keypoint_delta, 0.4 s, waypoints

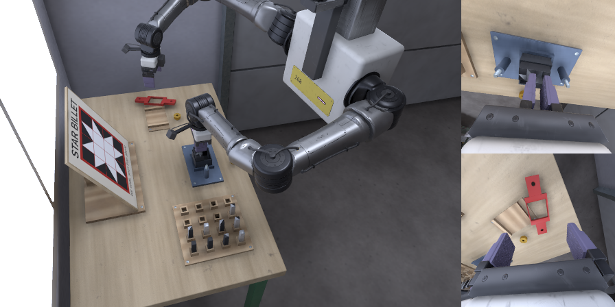R -237 895 1179, 0 100 0, 11 0 99, 94. L -39 944 871, 1 100 -1, -28 1 96, 12. Camera 1034, 5 75 66, 100 -7 0

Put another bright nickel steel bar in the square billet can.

R500500500 L498504496496500512502500491
